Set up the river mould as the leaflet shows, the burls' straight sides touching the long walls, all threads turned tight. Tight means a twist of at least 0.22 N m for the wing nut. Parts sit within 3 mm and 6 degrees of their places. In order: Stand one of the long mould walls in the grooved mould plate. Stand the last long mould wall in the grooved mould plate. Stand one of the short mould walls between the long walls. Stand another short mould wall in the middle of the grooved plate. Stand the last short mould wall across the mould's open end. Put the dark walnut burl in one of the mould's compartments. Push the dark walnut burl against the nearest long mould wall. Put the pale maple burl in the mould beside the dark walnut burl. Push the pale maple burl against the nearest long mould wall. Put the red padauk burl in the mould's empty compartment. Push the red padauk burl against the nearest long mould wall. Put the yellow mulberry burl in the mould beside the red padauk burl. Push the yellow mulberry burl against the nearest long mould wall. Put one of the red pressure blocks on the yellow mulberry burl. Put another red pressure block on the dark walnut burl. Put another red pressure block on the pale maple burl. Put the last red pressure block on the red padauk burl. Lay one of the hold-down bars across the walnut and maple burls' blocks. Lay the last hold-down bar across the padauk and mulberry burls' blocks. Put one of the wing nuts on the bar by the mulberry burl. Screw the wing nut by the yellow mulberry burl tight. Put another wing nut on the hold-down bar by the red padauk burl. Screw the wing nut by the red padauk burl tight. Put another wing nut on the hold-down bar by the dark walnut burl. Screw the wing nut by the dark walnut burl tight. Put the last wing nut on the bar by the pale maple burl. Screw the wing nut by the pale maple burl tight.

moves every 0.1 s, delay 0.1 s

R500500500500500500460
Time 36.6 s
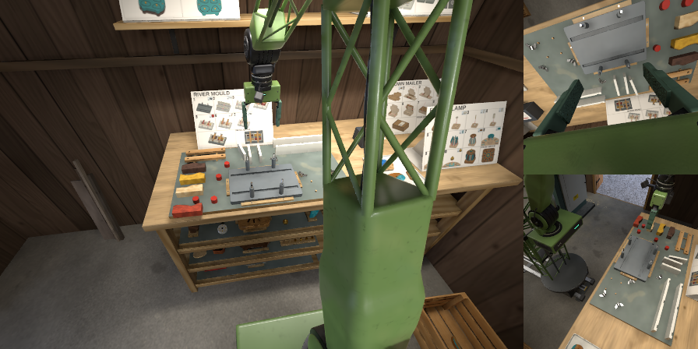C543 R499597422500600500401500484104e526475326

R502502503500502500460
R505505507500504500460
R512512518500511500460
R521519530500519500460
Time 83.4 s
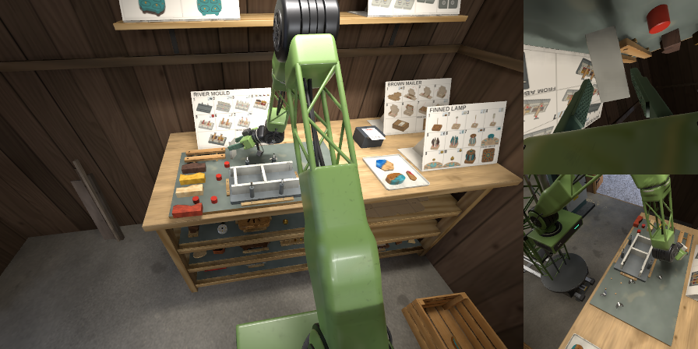C543 R462650471419550531465500407063e523520392

R512493495
R519488493
R519487493
R512492495
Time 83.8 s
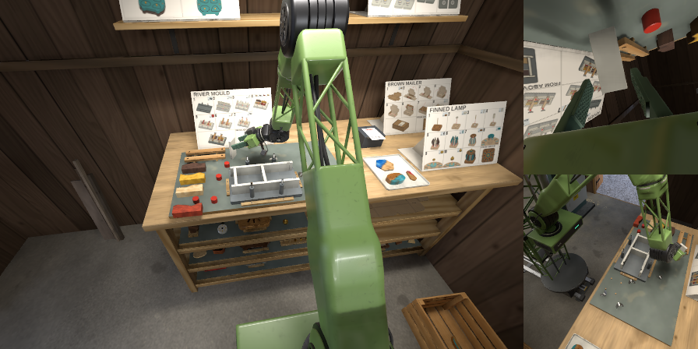C543 R468646468419550531464500407062e526517390

R504490498
R501477500
R500469500
R500473500
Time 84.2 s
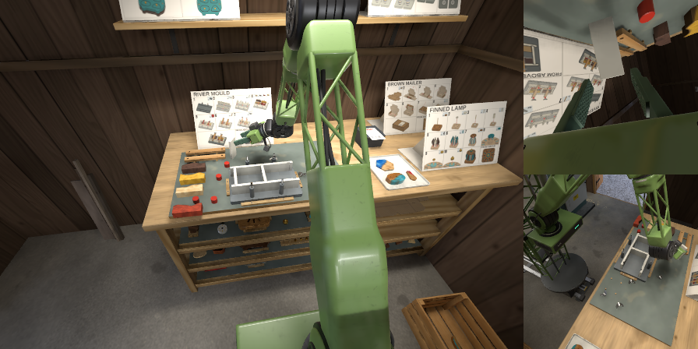C543 R470639468419550531464500407062e529512385

R500483500
R500492500
hold
hold
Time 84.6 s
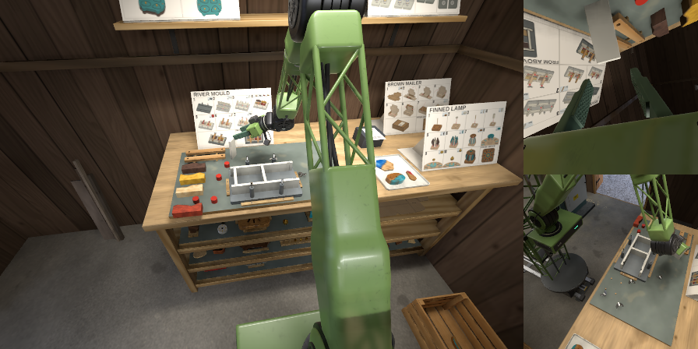C543 R470633468419550531464500407062e529508380

hold
B500500505
R500500500 B500500519
B500500537
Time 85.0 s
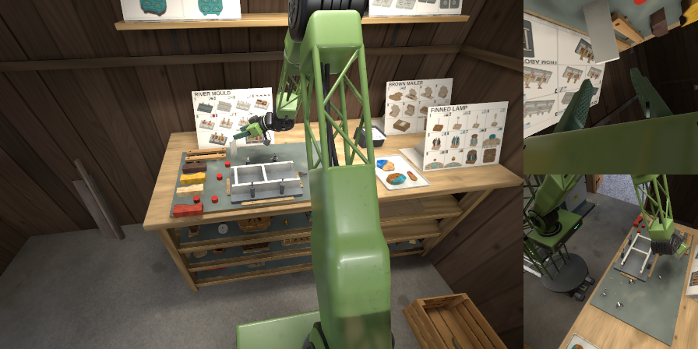C543 R470633468419550531465500407062e530508380

B500500551
B500500557
B500500554
B500500543
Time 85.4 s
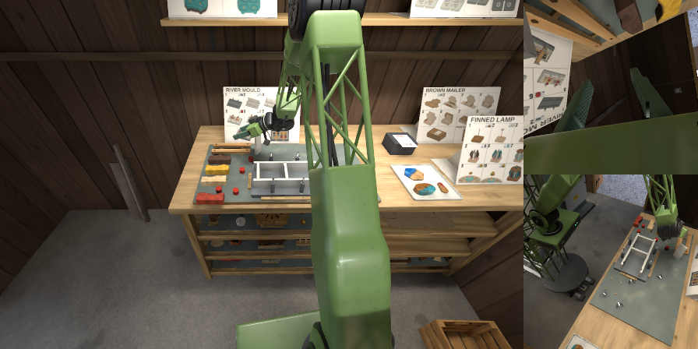C543 R470633468419550531465500407063e532508381

B500500525
hold
hold
hold
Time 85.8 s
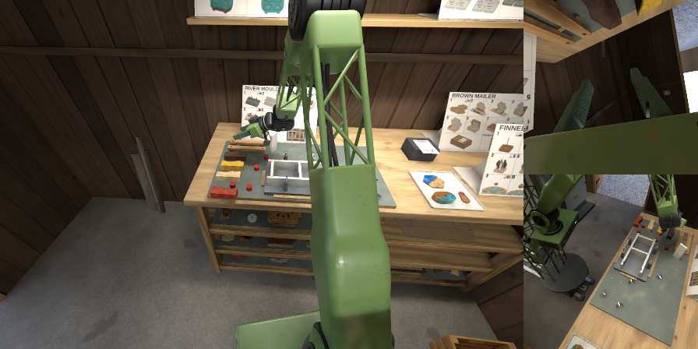C543 R470633468419550531464500407062e529508380

hold
hold
R501501499496499500469
R502501498492498499500
R503503498485498498500
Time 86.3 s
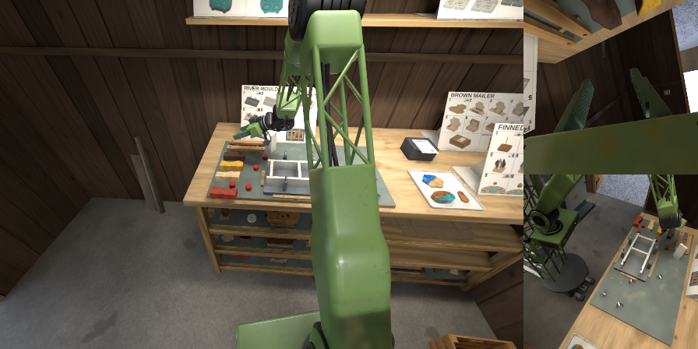C543 R470633467419551529465498406058e529508381

R504504496479498497500
R506505496477497496500
R507504495476498493500
R508504495476499490500
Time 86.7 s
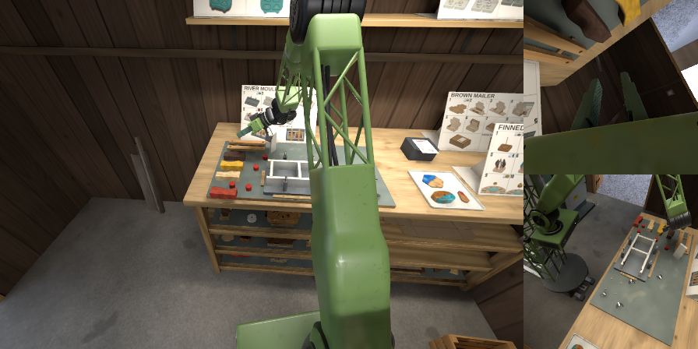C543 R472634466420560511468474409031e530510383

R508504495476499490500
R509505496476501488500
R509506496476502484500
R509504495476502481500
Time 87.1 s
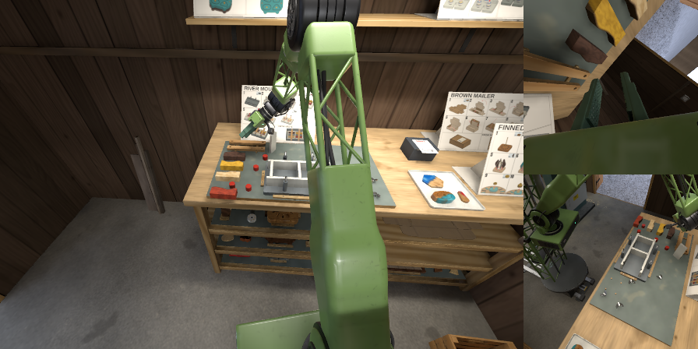C543 R475637464431571487462449423031e529514387

R511505495477503478500
R513505496478505475500
R514504496480506471500
R515505497483507467500
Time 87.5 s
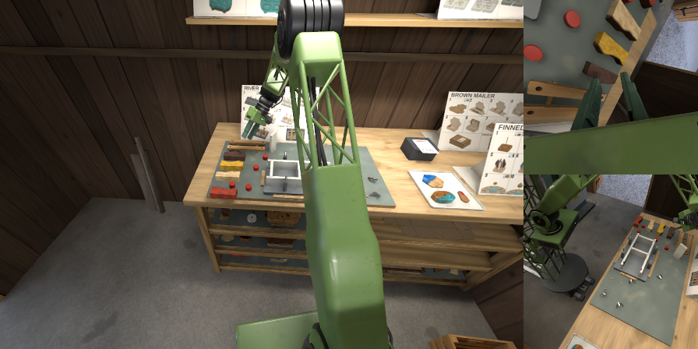C543 R480638462454581464440442445031e524520392

R515505497487508464500
R517503498492509461500
R517503500497509460500
R517503501502509460500
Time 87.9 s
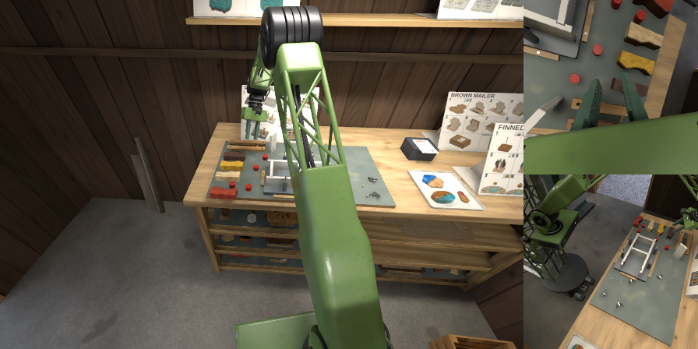C543 R488640461493587451411472464031e514526395

R517502502508509461500
R516501503513508462500
R516501505519507465500
R516501506524505467500
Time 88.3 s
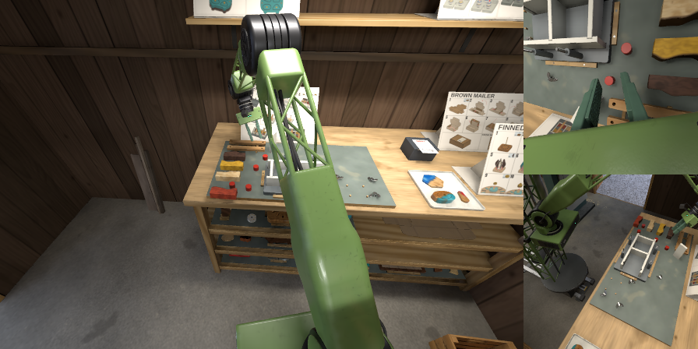C543 R495641462536583458407529478031e502528394

R514500506527504471500
R512501507530503476500
R511500507532501481500
R509499506532499486500
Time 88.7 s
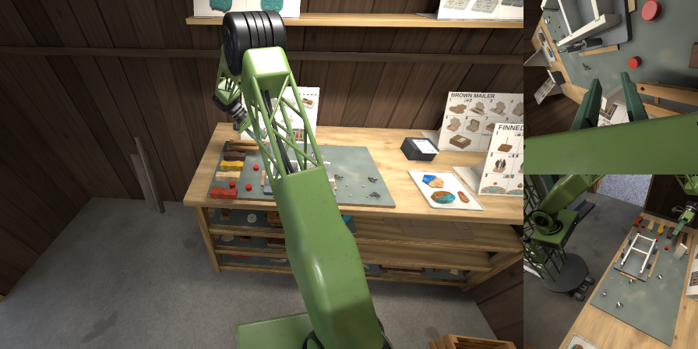C543 R502641465567572484427569505031e494526389

R508500506531498489500
R507501507531497493500
R505500507530496497500
R505499505529495500500
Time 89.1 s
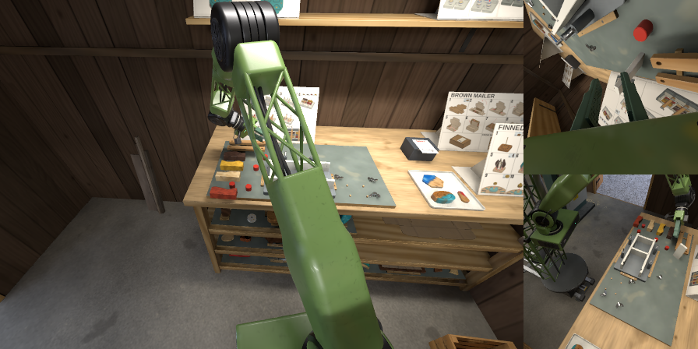C543 R506641469579559517439570538032e490522383

R504500505528494503500
R503501505527493505500
R503500505526493506500
R503500506524492509500
